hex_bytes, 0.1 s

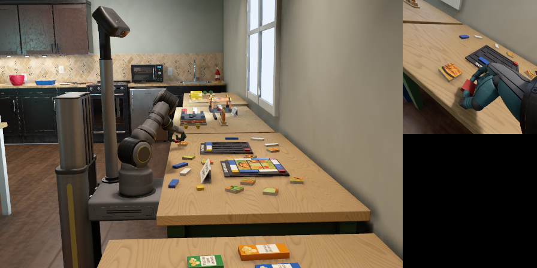R -131 444 2087, -6 93 37, 98 0 17, 12, tips 15 22 90, 15 57 91, 5 37 57. Base. Camera 476, 0 19 98, 100 1 0

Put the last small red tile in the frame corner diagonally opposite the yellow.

8047FB7F8800800800FFF800800800800800800800800800800800800
